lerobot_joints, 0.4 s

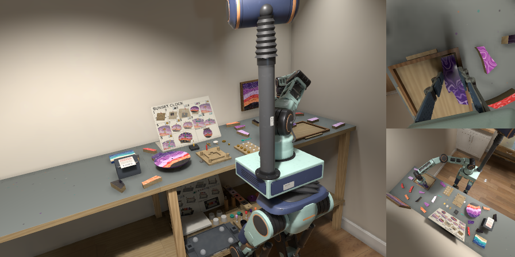R joints 62 71 52 49 -50 77 -114, 525 -460 56, 0 0 -100, 100 0 0, 44. Torso joints 364. Base. Camera -759 670 648, 88 -34 -33, -39 -91 -11
{"j1.pos": 61.6, "j2.pos": 71.4, "j3.pos": 52.1, "j4.pos": 48.5, "j5.pos": -50.2, "j6.pos": 76.7, "j7.pos": -114.2, "grip.pos": 32, "t1.pos": 363.9, "forward.pos": 0.0, "left.pos": 0.0, "turn_left.pos": 0.0}

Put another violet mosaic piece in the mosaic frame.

{"j1.pos": 61.5, "j2.pos": 72.4, "j3.pos": 51.9, "j4.pos": 48.2, "j5.pos": -50.0, "j6.pos": 76.2, "j7.pos": -114.4, "grip.pos": 25, "t1.pos": 363.9, "forward.pos": 0.0, "left.pos": 0.1, "turn_left.pos": 0.0}
